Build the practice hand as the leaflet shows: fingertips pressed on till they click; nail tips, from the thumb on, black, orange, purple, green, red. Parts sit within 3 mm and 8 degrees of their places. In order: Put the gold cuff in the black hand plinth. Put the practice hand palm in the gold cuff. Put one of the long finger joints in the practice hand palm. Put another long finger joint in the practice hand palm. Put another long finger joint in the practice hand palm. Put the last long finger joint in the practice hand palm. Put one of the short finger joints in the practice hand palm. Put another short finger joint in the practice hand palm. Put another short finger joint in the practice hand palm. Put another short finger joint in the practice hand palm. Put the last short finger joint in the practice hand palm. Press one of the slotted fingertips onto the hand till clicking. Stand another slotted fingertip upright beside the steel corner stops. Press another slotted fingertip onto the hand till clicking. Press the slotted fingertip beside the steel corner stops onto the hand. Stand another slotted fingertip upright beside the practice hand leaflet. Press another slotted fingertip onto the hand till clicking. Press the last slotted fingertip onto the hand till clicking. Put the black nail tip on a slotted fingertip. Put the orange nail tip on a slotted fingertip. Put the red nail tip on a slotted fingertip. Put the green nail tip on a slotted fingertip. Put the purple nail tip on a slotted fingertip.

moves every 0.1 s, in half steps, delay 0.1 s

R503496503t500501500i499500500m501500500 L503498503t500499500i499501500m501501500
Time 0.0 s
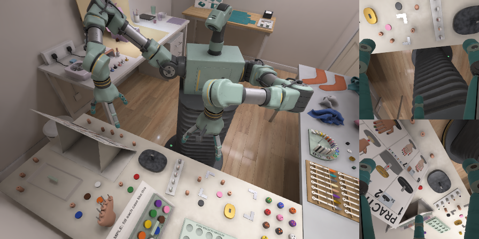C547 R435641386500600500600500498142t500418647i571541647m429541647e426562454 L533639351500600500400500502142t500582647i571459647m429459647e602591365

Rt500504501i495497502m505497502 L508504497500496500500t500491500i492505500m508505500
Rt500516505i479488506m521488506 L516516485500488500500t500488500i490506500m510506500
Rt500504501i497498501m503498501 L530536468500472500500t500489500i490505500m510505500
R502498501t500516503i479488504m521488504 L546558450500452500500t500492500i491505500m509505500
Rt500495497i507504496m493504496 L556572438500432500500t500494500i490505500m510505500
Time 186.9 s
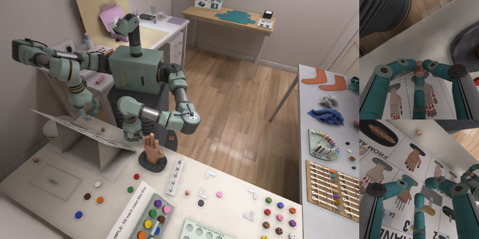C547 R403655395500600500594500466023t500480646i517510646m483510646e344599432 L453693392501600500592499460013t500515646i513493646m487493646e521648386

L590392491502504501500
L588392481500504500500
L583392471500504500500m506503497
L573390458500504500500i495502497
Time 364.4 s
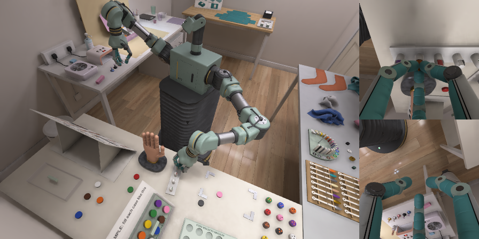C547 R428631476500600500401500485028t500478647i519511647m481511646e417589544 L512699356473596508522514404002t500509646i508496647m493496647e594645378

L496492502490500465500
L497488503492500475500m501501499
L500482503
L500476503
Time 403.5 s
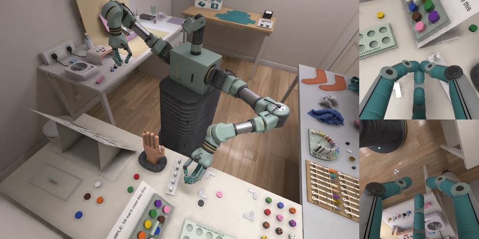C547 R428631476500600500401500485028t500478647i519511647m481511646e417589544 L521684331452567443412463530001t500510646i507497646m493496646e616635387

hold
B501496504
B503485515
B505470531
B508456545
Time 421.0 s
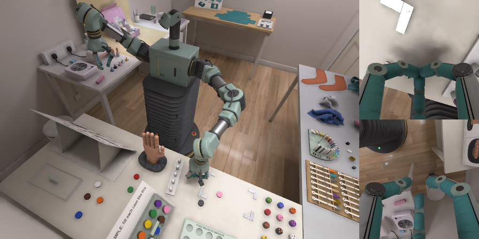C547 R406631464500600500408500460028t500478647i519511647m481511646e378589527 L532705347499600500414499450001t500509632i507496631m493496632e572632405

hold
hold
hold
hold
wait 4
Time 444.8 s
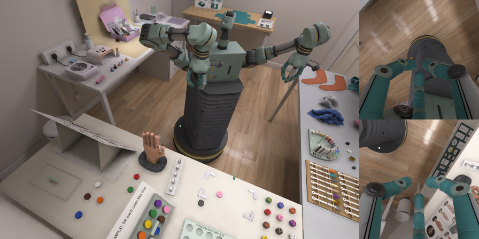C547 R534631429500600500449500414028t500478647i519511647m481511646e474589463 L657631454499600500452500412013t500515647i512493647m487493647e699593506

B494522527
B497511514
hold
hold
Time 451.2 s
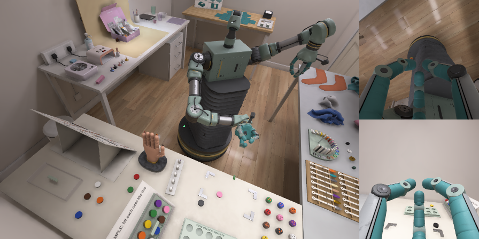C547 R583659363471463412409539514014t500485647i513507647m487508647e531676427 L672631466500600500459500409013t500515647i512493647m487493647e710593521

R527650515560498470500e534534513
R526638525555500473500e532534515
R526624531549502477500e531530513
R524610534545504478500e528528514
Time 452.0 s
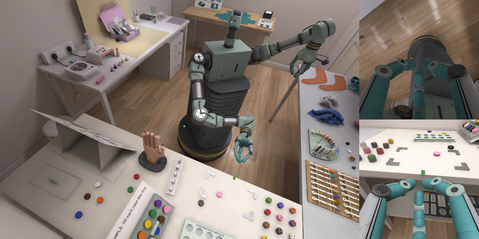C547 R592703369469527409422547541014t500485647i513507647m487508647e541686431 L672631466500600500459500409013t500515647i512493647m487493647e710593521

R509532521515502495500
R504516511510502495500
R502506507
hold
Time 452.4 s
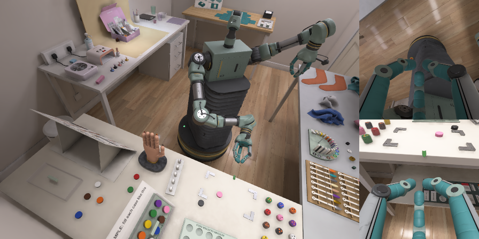C547 R594711373469537412424546546014t500485647i513507647m487508647e542688432 L672631466500600500459500409013t500515647i512493647m487493647e710593521

R497498503
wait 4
R496496502
hold
hold
hold
R491496489
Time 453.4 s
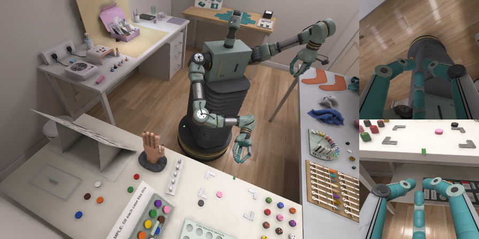C547 R594711373469538413425546547014t500485647i513507647m487508647e542688432 L672631466500600500459500409013t500515647i512493647m487493647e710593521

R484494476
R477494462500502500500
R471496454500504500500
R469496450
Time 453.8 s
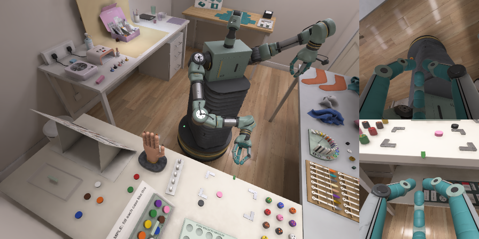C547 R592711370469538413425546547014t500485647i513507647m487508647e541688432 L672631466500600500459500409013t500515647i512493647m487493647e710593521

R468496448500504500500
R471494454
R477494462
R484494476
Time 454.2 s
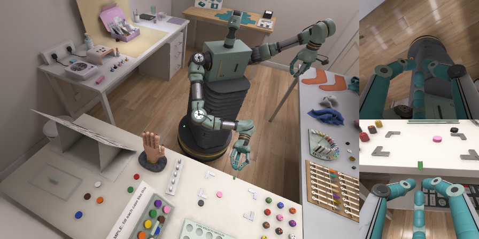C547 R587710361466538414426546549014t500485647i513507647m487508647e540689432 L672631466500600500459500409013t500515647i512493647m487493647e710593521

Re500496497
hold
hold
hold
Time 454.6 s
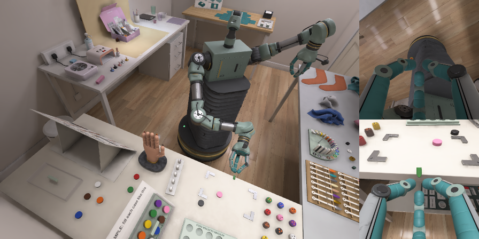C547 R586710358466538414426546549014t500485647i513507647m487508647e539689432 L672631466500600500459500409013t500515647i512493647m487493647e710593521

hold
R495498496
R492498491497498500500
R492500485
R490498484
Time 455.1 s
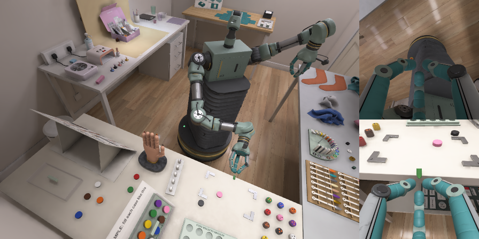C547 R585710357467538414426546549014t500485647i513507647m487508647e539689432 L672631466500600500459500409013t500515647i512493647m487493647e710593521

R490498481
R490496484
R492498485
R493498486
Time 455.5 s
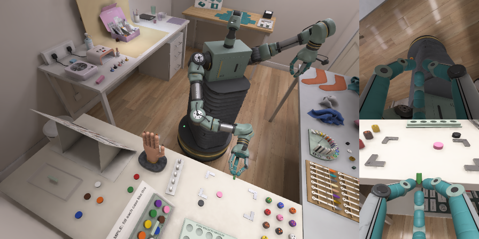C547 R584710354467537413425546548014t500485647i513507647m487508647e538689432 L672631466500600500459500409013t500515647i512493647m487493647e710593521

R492498488
R494496489
hold
hold
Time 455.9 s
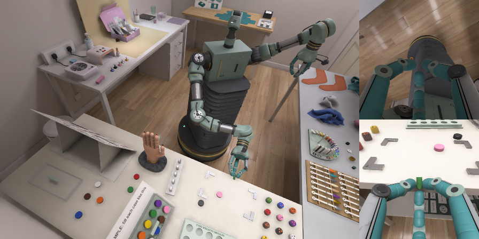C547 R583710351467537413426546548014t500485647i513507647m487508647e539689432 L672631466500600500459500409013t500515647i512493647m487493647e710593521

hold
Rt500505500i496498500m503498500
Rt500506500i495498500m504497500
Rt500506500i495497500
Rt500501499i498500499m505497499
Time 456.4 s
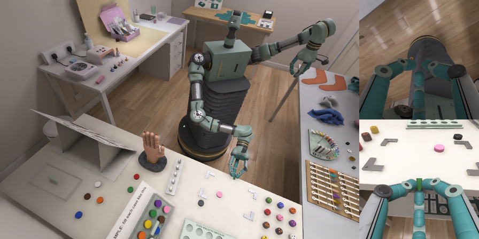C547 R583710351467537413425546548010t500488647i512506647m488507647e539689432 L672631466500600500459500409013t500515647i512493647m487493647e710593521

Ri499500499m506496499
hold
R496498499500500500500m506496499
Ri498499499m503498498
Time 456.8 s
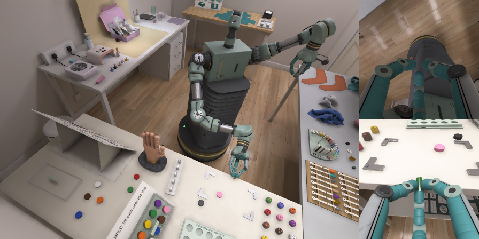C547 R583710351467537413426546548008t500489647i511506647m490506648e539689432 L672631466500600500459500409013t500515647i512493647m487493647e710593521

Rt500501500i497499499m503498498
R496496499
R497498503497500500500
R498498506489500504500t500502499
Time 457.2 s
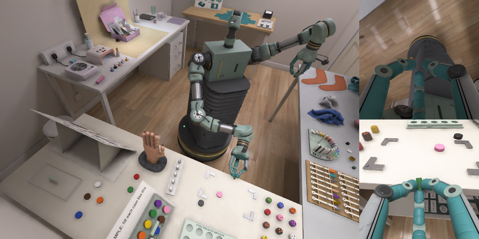C547 R583710351467537413426546548007t500489647i511505647m491505647e539689432 L672631466500600500459500409013t500515647i512493647m487493647e710593521

R499502507478500507500
R499504507471500512500
R499504507467500514500i498499499e511520512
R500502506465500512500
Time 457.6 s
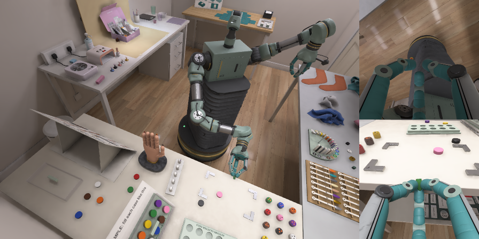C547 R583710352466528410424548544005t500489646i510505647m492505647e539691433 L672631466500600501459500409013t500515647i512493647m487493647e710593521

R502502507467500511500
R502502510477500509500
R503500515
R506498521
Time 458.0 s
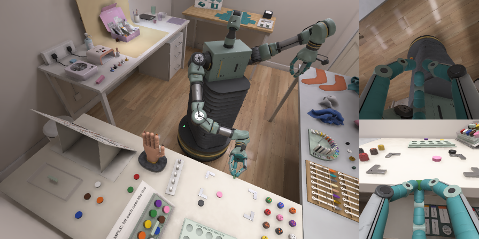C547 R584711353465509407421550535005t500489646i510505647m492505647e541694435 L672631466500600500459500409013t500515647i512493647m487493647e710593521

R508496525
R506496524
R504496520
R502498513
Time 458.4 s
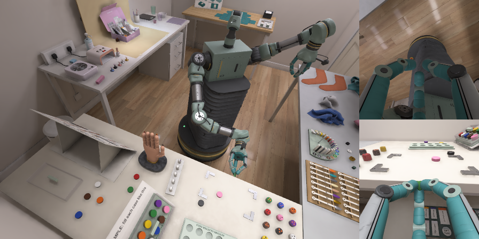C547 R585711356465507407420550534004t500490646i510505646m492504647e541695436 L672631466500600500459500409013t500515647i512493647m487493647e710593521

hold
hold
hold
R499492502501508498500
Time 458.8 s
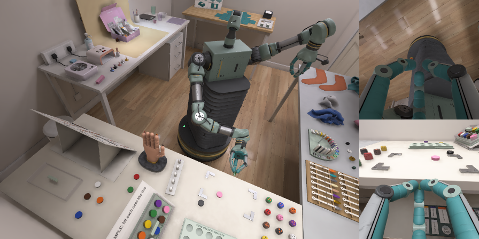C547 R586711357465507407420550534004t500490646i509505646m492504647e541696436 L672631466500600500459500409013t500515647i512493647m487493647e710593521

R500484497505514497500
R500474494510514495500
R498464490513508490500e510470482
R490456487515506476500e497466479
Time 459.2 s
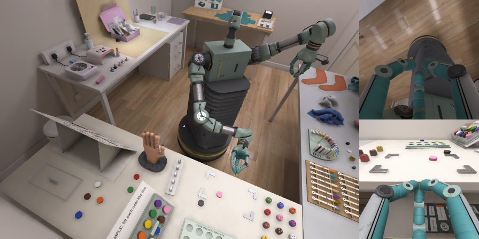C547 R586709357459511409423550540004t500490646i509505646m492504647e544695436 L672631466500600500459500409013t500515647i512493647m487493647e710593521

R487450481512508458500e493466481
R486448477510512440500e495470485
R487448475507518427500e500474487
R485452474504524419500e509478489
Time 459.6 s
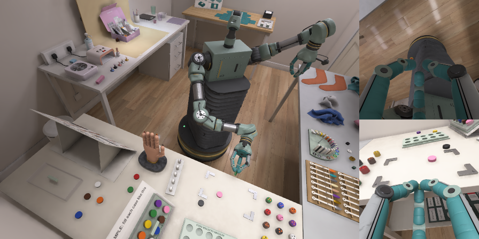C547 R584702353459527413439563548004t500490646i509505646m492504647e543689433 L672631466500600500459500409013t500515647i512493647m487493647e710593521

R484460473502532412500e515480492
R484472473500540408500e525484495
R484480473500548405500e534486498
R485488474497554405500e538486499
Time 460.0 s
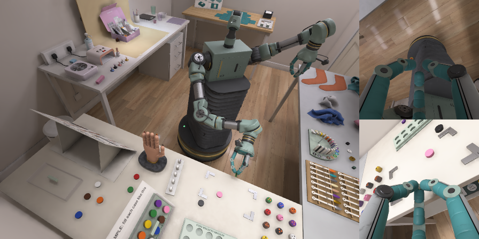C547 R582697349463548421486582556004t500490646i509505646m492504647e545686431 L672631466500600500459500409013t500515647i512493647m487493647e710593521

R487490475494560405500e541484498
R489492480490568407500e544482498
R490494484489574409500
R492496491485578413500
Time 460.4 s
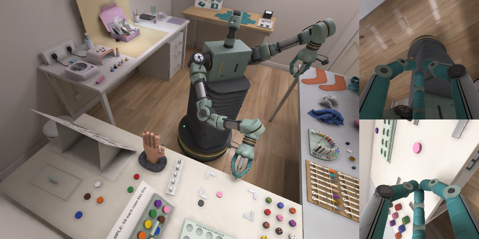C547 R580696345468565431548574547004t500490646i509505646m492504647e550683431 L672631466500600500459500409013t500515647i512493647m487493647e710593521

R494496495481580418500
R496496499476580421500
R497496500472580426500e532502509
R496500502469580431500
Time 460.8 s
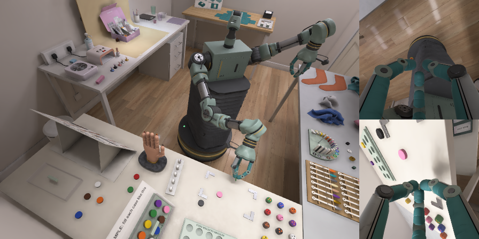C547 R580696343472573437590543509004t500490646i509505646m492504647e557682431 L672631466500600500459500409013t500515647i512493647m487493647e710593521

R496500502470578434500
R497506503470576437500
R497510503472572441500e524512515
R497516503473566445500e521512513
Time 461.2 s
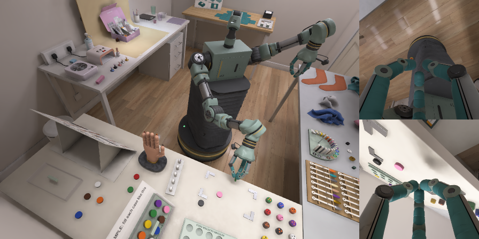C547 R580697343472573438593505464004t500490646i509505646m492504647e562684434 L672631466500600500459500409013t500515647i512493647m487493647e710593521

R497520503476560448500e518512513
R496518502478554455500e515512513
R499514502481546460500
R497516503488532474500
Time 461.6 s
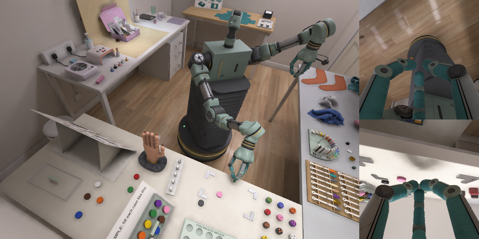C547 R580700343472573438573475437004t500490646i509505646m492504647e565686436 L672631466500600500459500409013t500515647i512493647m487493647e710592521

R497520503
R497522503497506495500
R499522502
R499516502
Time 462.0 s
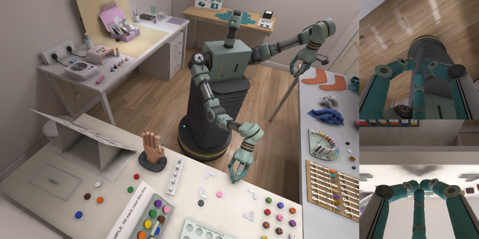C547 R580704343471573438563466431004t500490646i509505646m492504647e566688437 L672631466500600500459500409013t500515647i512493647m487493647e710593521

R499512502
R497508503
R497506503
hold
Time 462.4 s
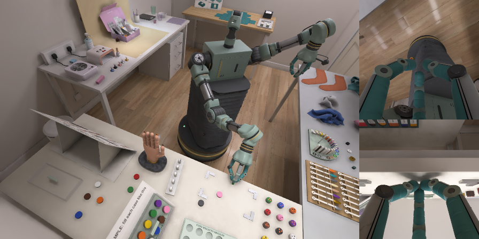C547 R580706343471573438563466431004t500490646i509505646m492504647e566689438 L672631466500600500459500409013t500515647i512493647m487493647e710593521

hold
hold
hold
Rt500499500i500500499m500500499
Rt500497500i501501500m498501500
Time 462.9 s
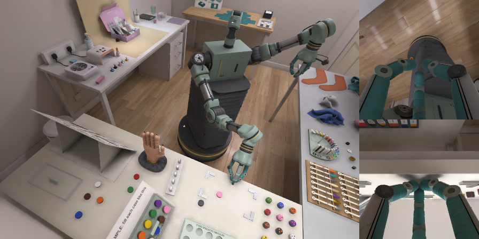C547 R580707343471573438563466431004t500490646i509505646m492504647e566690438 L672631466500600500459500409013t500515647i512493647m487493647e710593521

Rt500496500i503502500m496502500
hold
Rm497502500
Rt500496500i503502500m496503500
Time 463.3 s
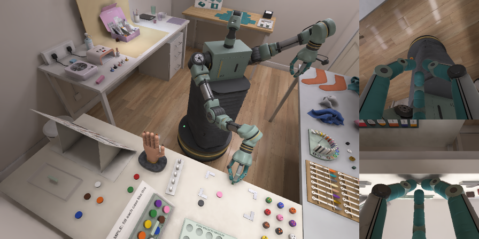C547 R580707343471573438563466431010t500486646i512506646m489506646e566690438 L672631466500600500459500409013t500515647i512493647m487493647e710593521

hold
hold
Rt500498501
hold
